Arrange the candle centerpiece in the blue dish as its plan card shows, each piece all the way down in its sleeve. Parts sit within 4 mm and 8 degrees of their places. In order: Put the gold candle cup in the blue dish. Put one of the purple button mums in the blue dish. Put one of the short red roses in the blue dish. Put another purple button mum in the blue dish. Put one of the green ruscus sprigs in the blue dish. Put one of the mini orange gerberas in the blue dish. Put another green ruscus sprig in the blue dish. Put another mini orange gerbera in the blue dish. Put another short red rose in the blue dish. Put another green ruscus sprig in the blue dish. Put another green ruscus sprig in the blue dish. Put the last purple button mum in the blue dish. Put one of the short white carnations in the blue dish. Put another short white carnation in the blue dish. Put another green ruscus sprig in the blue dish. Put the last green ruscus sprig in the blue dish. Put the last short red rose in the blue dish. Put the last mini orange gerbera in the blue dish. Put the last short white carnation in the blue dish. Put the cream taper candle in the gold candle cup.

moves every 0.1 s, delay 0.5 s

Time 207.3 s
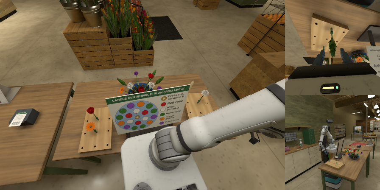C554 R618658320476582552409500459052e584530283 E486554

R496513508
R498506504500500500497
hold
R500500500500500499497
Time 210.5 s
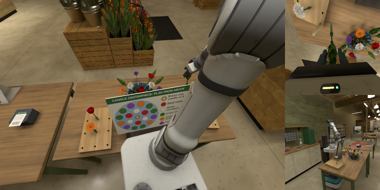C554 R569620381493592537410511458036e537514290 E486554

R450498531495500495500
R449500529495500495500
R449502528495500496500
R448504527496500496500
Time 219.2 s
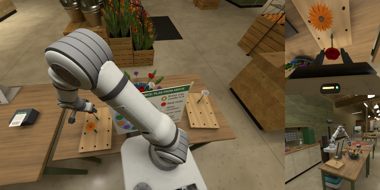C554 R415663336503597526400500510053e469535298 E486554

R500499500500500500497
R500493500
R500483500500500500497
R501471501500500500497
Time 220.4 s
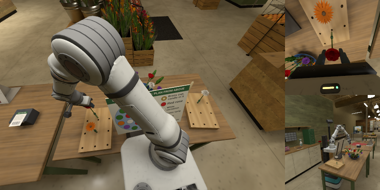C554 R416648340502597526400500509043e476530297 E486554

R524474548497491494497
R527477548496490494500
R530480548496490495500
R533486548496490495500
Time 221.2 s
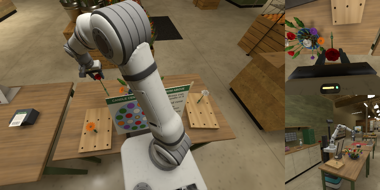C554 R433624377510598518402512487042e489527308 E486554

R543517538496490495500
R541526533496492496500
R538534527497494497497
R531543519498496498500
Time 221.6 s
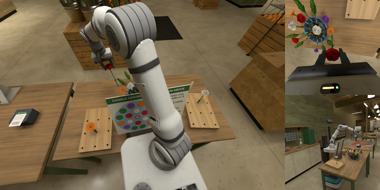C554 R448621396514598513405517473042e492530318 E486554

R524548511499497498500
R516543504
R510532500
R505518498
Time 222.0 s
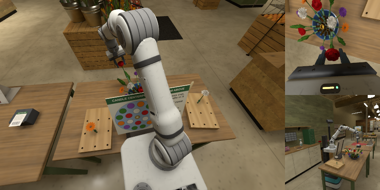C554 R464629410518598509410520460042e496535328 E486554

R503508498
R501502499
hold
hold
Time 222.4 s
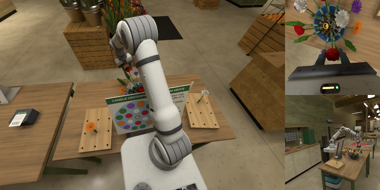C554 R473646414520598508412521457042e497541337 E486554

R499504500
R499508499
R501512499
R503513498
R506517497
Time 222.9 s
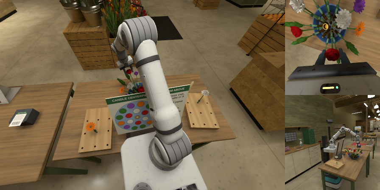C554 R474650414520598508412522457042e496542338 E486554

R507520496
R506519497
R504514498
R503507498
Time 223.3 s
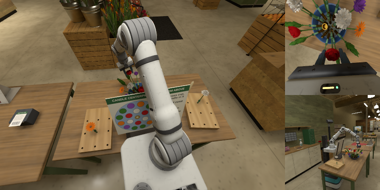C554 R474652414520598508412522457042e496543339 E486554

hold
hold
R501503500
hold
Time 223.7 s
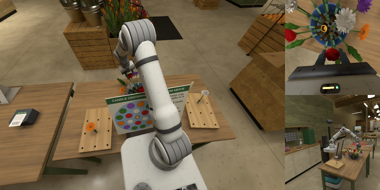C554 R476660412520598508412522457042e496545341 E486554

R501503499500500500512
hold
hold
hold
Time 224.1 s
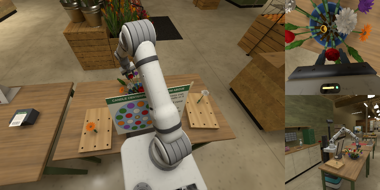C554 R477661412520598509412522457042e496545341 E486554

hold
hold
R499495500
R498486499
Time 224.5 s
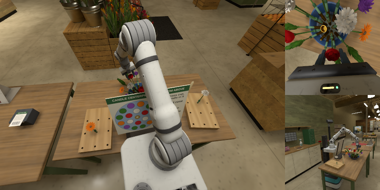C554 R477661412520598509412522457043e496545341 E486554

R495477497
R491470495
R482470490500501500519
R469473481502502500500
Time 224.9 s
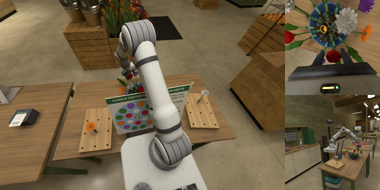C554 R477662412520598509412522457054e496546341 E486554

R460478473504503500500
R456481468506505500500
R457485467508508501500
R457487466511510501500
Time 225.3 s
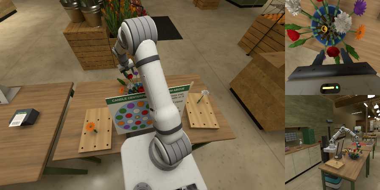C554 R474652411520598509412522457054e496542338 E486554

R458490463512511501500
R460492461512511502500
R462494460512511502500
R464496458513511503500
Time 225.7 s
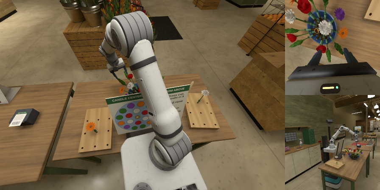C554 R459644400520597514410524464073e492537329 E486554

R466499455513511503500
R468501453513511504500
R472504452513511504500
R475507451513510504500
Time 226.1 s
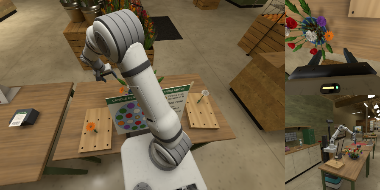C554 R442640386522594527405527482073e486533317 E486554

R479510450512510504500
R482512449512510505500
R485514449513510506500
R488516448513509506500
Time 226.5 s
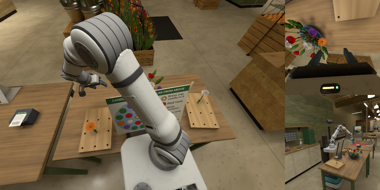C554 R430639370523589539403525499073e479531306 E486554

R490518448512509506500
R492519448511508506500
R494521449509507505500
R495523449507505504500
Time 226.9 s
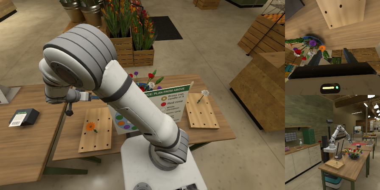C554 R420644347524582552403517518073e472532295 E486554

R497526453505503502500
R499527459
R500524472
R501518488
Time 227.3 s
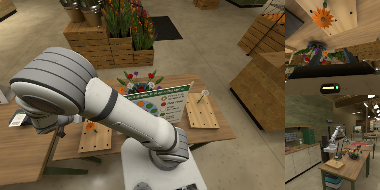C554 R416651326524574563405504531073e464536283 E486554

R502512500
R502506504
R501502503
hold
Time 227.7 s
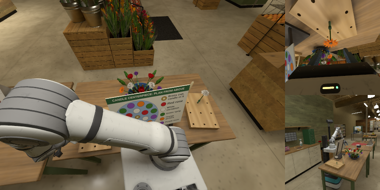C554 R415661309525570567406500535073e456543272 E486554

hold
R501504505
R503509510500501501497
R505515515
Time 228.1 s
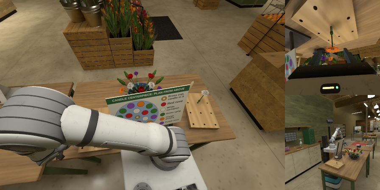C554 R416665308525571566406500535073e453546271 E486554

R506516516
R505514513500499500497
R504509509500499500497
R502504504
R501501501500500500497
